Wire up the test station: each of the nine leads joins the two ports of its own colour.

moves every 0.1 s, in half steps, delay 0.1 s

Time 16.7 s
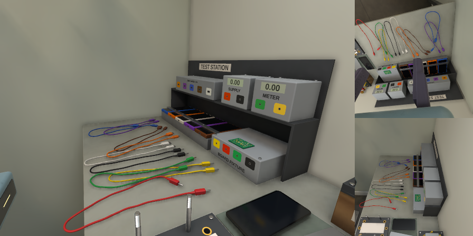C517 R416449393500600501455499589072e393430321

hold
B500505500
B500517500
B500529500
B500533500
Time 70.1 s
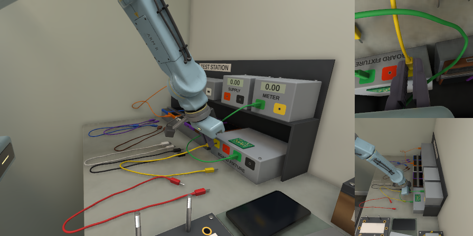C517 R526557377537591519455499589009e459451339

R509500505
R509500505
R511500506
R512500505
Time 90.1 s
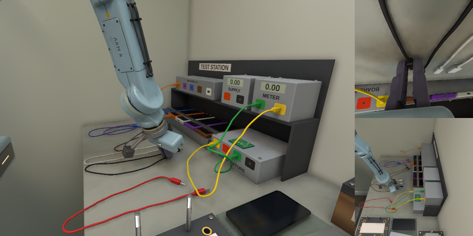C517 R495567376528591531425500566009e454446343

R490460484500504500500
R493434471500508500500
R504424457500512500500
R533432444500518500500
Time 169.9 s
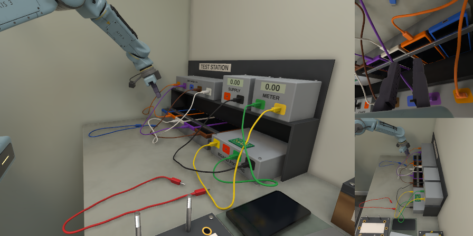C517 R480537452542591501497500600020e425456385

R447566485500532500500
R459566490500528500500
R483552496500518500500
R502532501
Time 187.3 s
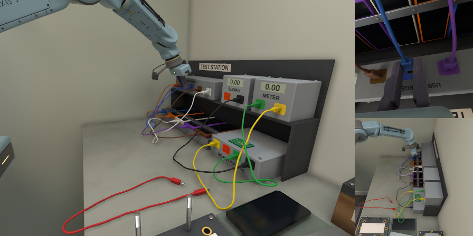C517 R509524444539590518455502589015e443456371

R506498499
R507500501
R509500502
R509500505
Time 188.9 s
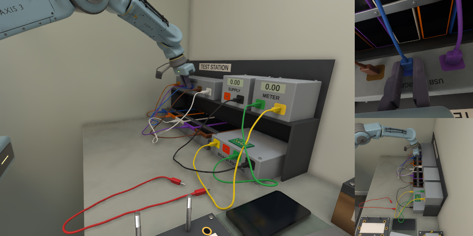C517 R512524445538591517456502590015e445461373

hold
hold
R498502499500500500510
R498502499500500500508
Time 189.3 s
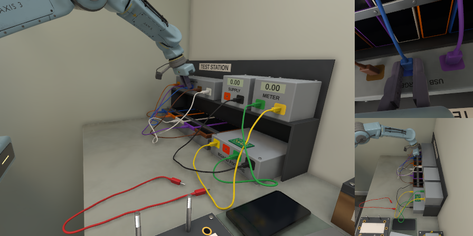C517 R512524445539590518455502589016e445459372

hold
hold
hold
R497498500
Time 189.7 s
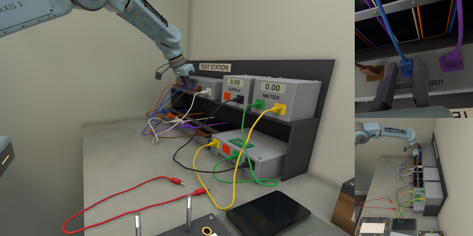C517 R511524445539590518455502589023e444459372

R496496502
R488480498
R483468486500502500500
R479480449500512500500
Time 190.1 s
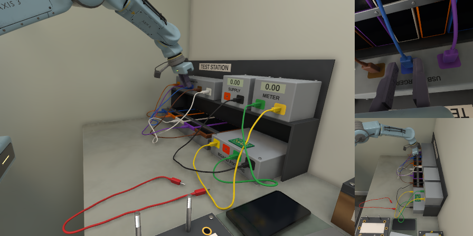C517 R510522445539590518455502589023e444457372

R481504417500524500500
R485524399500528500500
R486534398500528500497e485454462
R487540396499530502500
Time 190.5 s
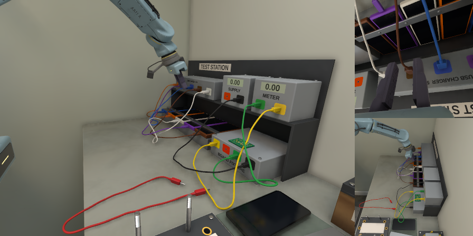C517 R506523427542590511471501596023e439445365

R488538395499530502500
R487536399502530501500
R487538396502530501500
R487538396500530500500
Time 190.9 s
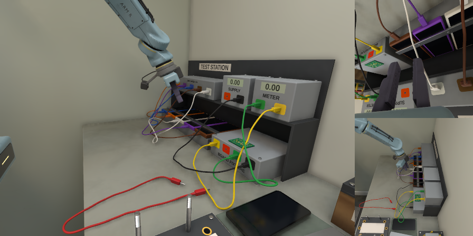C517 R503531405543590503493500600020e435437358

R487538399499530502497
R486538398499530502500
R487540396500530500500
R486538398500530500500
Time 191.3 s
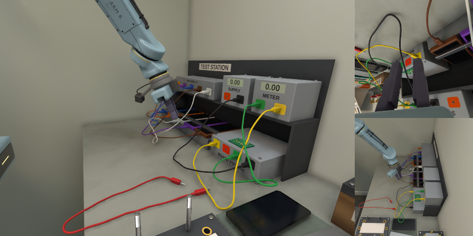C517 R501539385542591494513500599017e433434356

R487538396500530500500
R487538399500530500500
R488540402499530502497
R493544414499526502500
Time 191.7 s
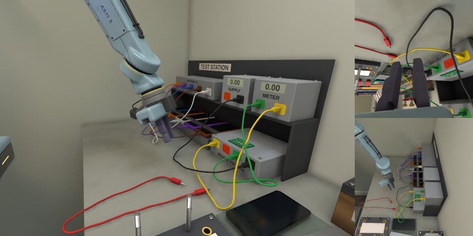C517 R498549360539591484537500593017e433435357

R499546432500520500500
R505542463500512500500
R509530489
R509516502
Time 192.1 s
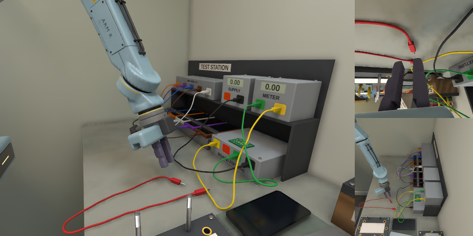C517 R498558348537591480549500587014e438441360

R505508504
hold
R500502500
hold
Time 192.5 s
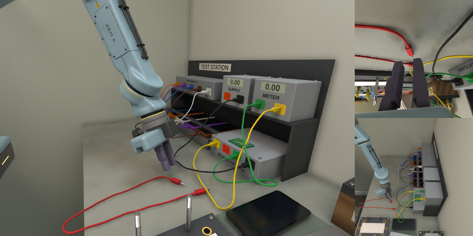C517 R499559349537591480549500587014e439443362

hold
R504512498
R509524495500502500500
R512528495
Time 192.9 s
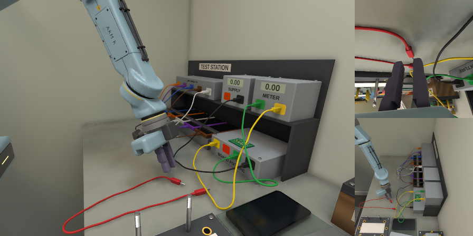C517 R500561348537591480549500587014e440444362

R509524495
R507522495
R508518496
hold
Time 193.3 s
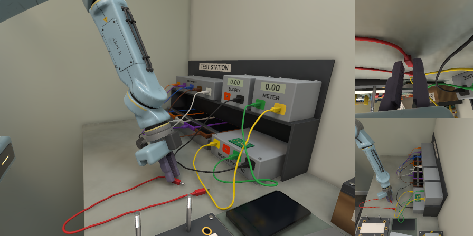C517 R502566347537591479549500587014e443449364

hold
hold
R500500500500500500485
hold
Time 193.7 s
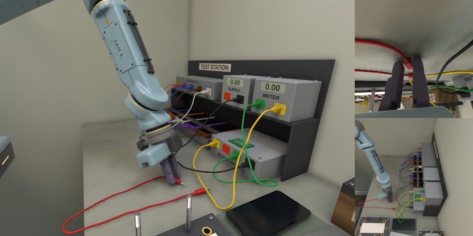C517 R502567347537591479549500587014e444450364

hold
hold
hold
hold
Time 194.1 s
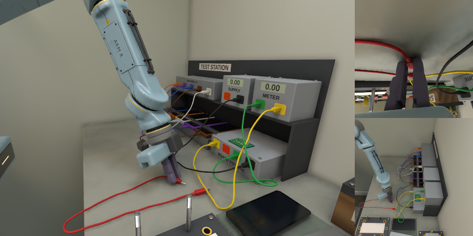C517 R502567347537591479550500587009e444450364

hold
hold
R492480506500494500500
R485460511500486500500
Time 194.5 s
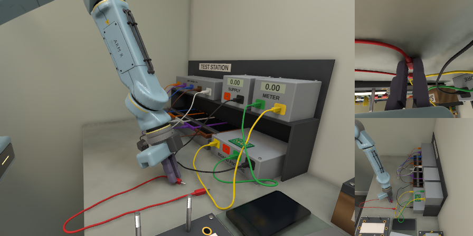C517 R502567347537591479549500587009e444450364

R493454518500476500500
R509460523500468500500
R524468525500464500500
R531476525500462500500
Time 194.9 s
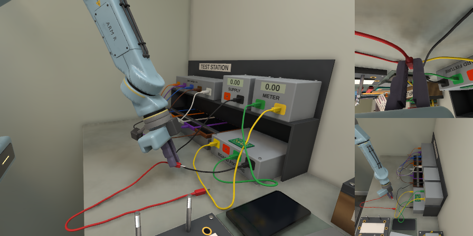C517 R502558351540591487531500595009e440442360

R534484525500462500500
R535486526501462498500
R535488526503462500500
R535490526502462501500e540498424
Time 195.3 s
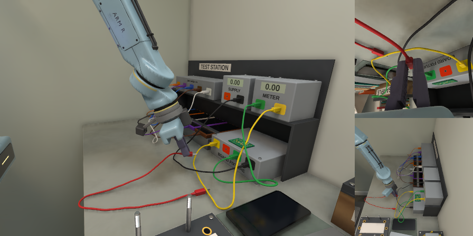C517 R509554357543590499503500600009e444439351

R537488525500462500500e543502416
R538488526500462500500e543510416
R540490527502462501500
R542494527503462500500
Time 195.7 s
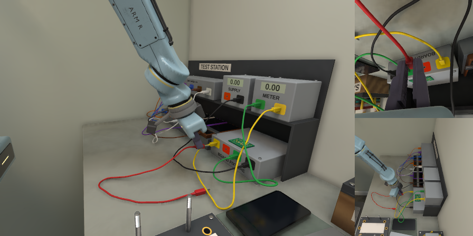C517 R517551362541591510475501597009e453440334

R547504528501470498500
R547520528501480498500
R530530520500488500500
R511530506
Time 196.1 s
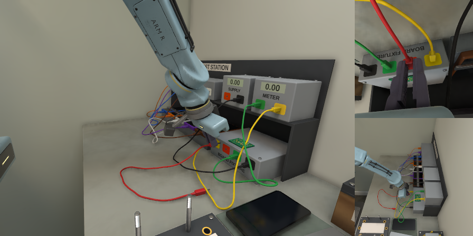C517 R526553368538591518457500590009e462449322

R500520500
R500512500
R500504500
hold
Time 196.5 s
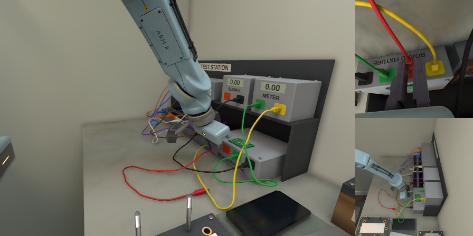C517 R528557368538591519455500589009e465452323

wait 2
R501500498
R504500495
R506498492
R508498491
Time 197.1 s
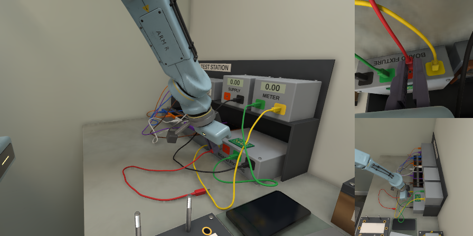C517 R528557368538591519455500589009e465453323

R509498492
R508500496
R507500504
R509500505
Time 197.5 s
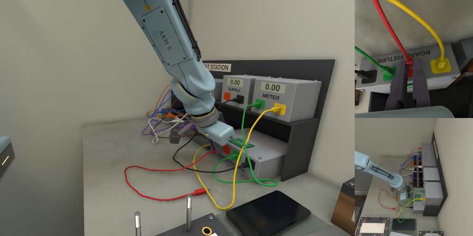C517 R530557366538591519455500589009e466453321

R509500505
R507500504
R509500505
R509500505
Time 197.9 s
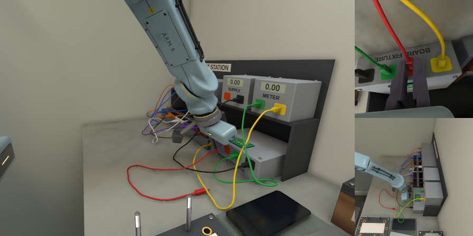C517 R531557367538591518455500590009e467455320

R509500505
R511500506
R513500506501500498500
R513500506
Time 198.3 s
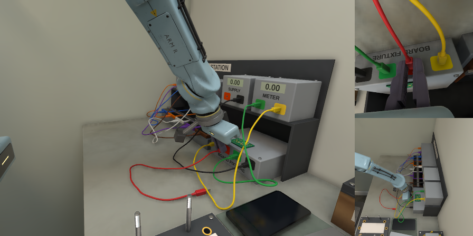C517 R533557368538591518456500590009e467456320

R513500506
R515500507
hold
hold
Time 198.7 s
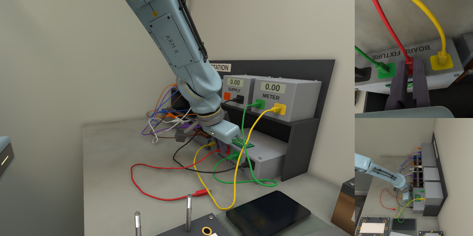C517 R533557368537591518456500590009e468457320

R506500502
R498500499
R497500497501500498500
hold
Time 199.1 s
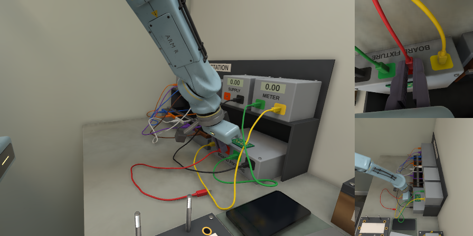C517 R533557368538591519456500590009e467456320

hold
R500500500500500500500
hold
hold
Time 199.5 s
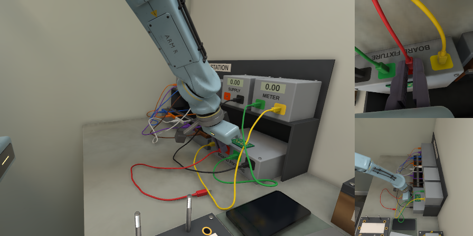C517 R533557368538590519455500590009e467456320

hold
R500500500500500500510
R500500500500500500508
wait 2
R498500499
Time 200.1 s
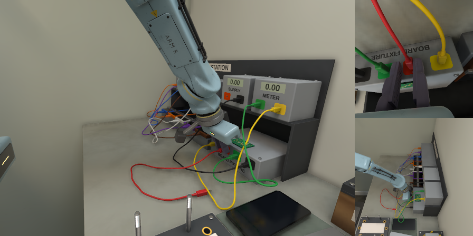C517 R533557368538590519455500590017e467456320

R497498500
R492492501
R484474497
R470458486500502500500
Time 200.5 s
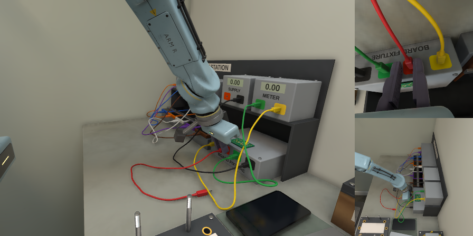C517 R532556368538590519455500590017e467455320

R447448470
R430454453500504500500
R429476432499508502500
R439500416499508502500
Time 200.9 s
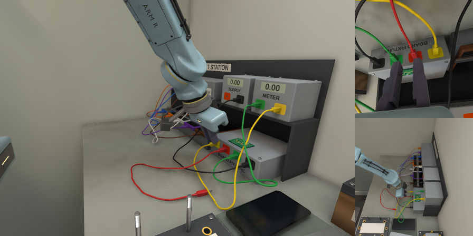C517 R524548364539590519457500590017e458442318

R454522405500508500500
R467536408500508500500
R478548417499508502500
R490548440
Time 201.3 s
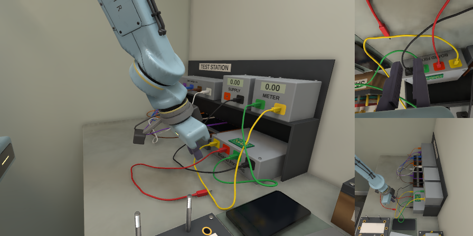C517 R512549345540590516462500593017e451435320

R501540470500502500500
R507528495
R507514504
R503506503
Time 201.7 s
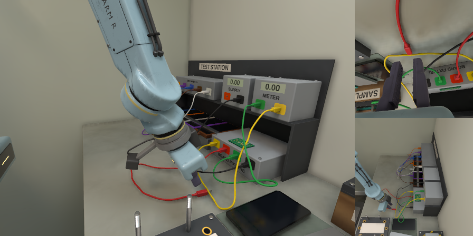C517 R511559335540590515465500594017e454440326

R502502501
hold
hold
hold
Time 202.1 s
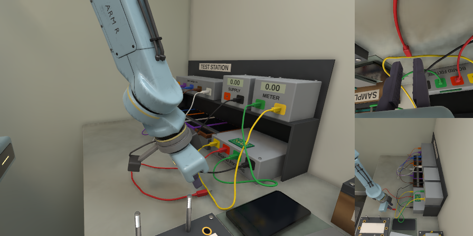C517 R512560336540590515465500594017e455441326

R507512498500502500500
R513522497500504500500
R516528500
R512526502500502500500
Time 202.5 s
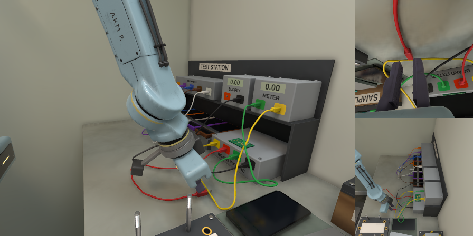C517 R513563335540591514466500594017e457443327

R510522503
R507516504
R504508501
hold
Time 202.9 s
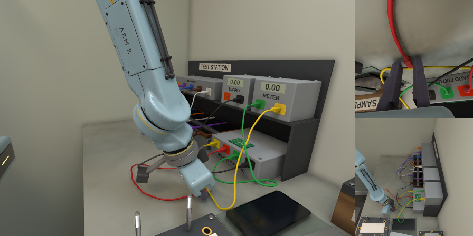C517 R515567336540591514467500594017e460447329

R500500500
R500500500500500500483
hold
hold
hold
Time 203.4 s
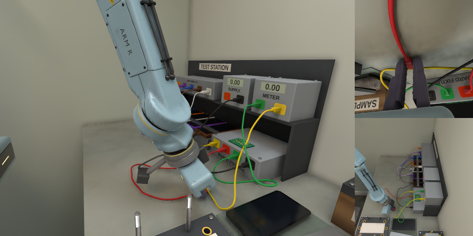C517 R515567336540590514467500594010e460448329

hold
hold
hold
hold
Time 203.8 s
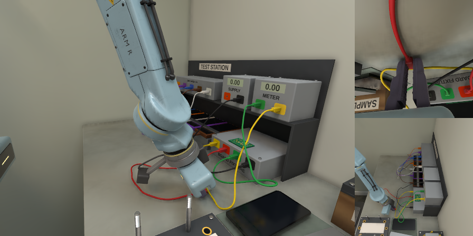C517 R515567336540590514467500594009e460448329

R491482498e487482497
R483458496e474462484
R479432506500498500500e461444463
R482420524500496500500e456440440
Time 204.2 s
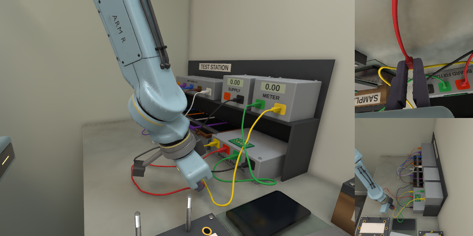C517 R514563335540590514467500594009e457444328

R497426547500494500500e468458435
R512438567e487480450
R525446580500494500500e500494469
R527446590500494500500e503502487
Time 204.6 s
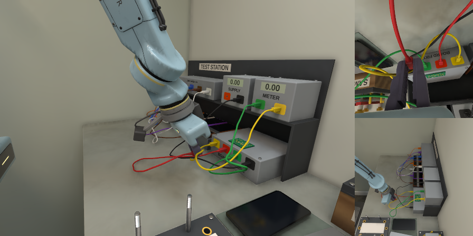C517 R514546347540590515464500593009e450434317

R527448590500494500500e506508502
R529448594500494500500
R527446593
R527446593500496500500
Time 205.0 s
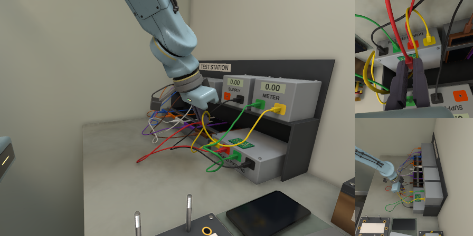C517 R518536364539591516460501592009e452436316

R529448591500494500500
R530448592501494498500
R532464584501496498500
R539482576500496500500
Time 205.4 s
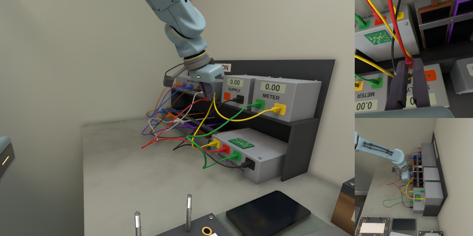C517 R525523386538591518457500590009e454439324

R536502553
R525514526
R512514507501500498500
R507510504
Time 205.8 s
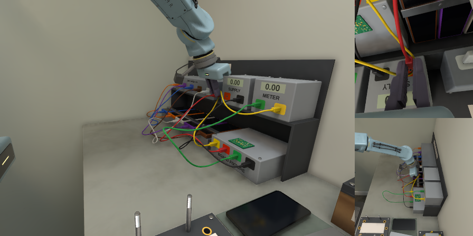C517 R532523395538591519455500590009e459447332

hold
R500502500
hold
hold
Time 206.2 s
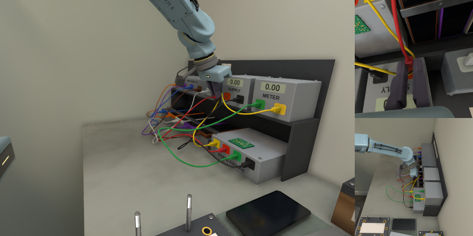C517 R532524396538591519455500589009e459448332

hold
hold
hold
hold
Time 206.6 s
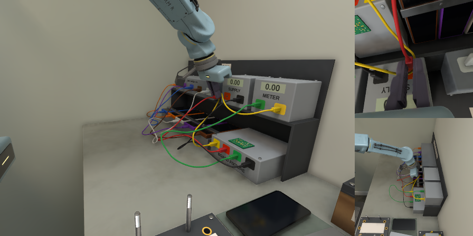C517 R532524396538591519455500590009e459448332

hold
hold
hold
hold
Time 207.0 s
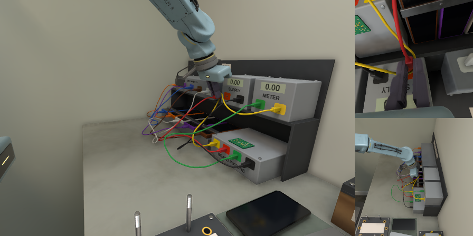C517 R532524396538591519455500590009e459448332

hold
R504498498
R508498494
R509498492
